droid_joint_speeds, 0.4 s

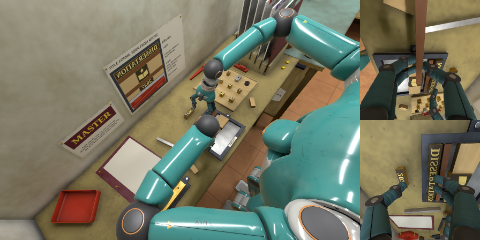R joints 98 44 -88 98 91 -64 -108, 477 -30 73, 8 18 -98, -100 -1 -8, 54, tips 0 -36 145, 12 35 147, -12 35 146. L joints 83 59 -75 130 -109 74 91, 378 101 74, 18 -15 -97, 98 2 18, 7, tips 0 11 145, 12 -13 146, -12 -13 146. Torso joints 471. Base. Camera 214 351 740, 39 -35 -85, -76 -64 -8

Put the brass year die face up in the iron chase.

[0.02, -0.45, 0.04, -0.92, 0.30, -0.26, -0.55, 0.57, 0.000, 0.000, 0.000, 0.000, 0.000, 0.000, 0.000, 0.000, 0.000, 0.18, -0.78, -0.02, -0.44, 0.32, 0.23, 0.26, 1.00, 0.000, 0.000, 0.000, 0.000, 0.000, 0.000, 0.000, 0.000, 0.000, 0.001, 0.000, 0.000, 0.000]
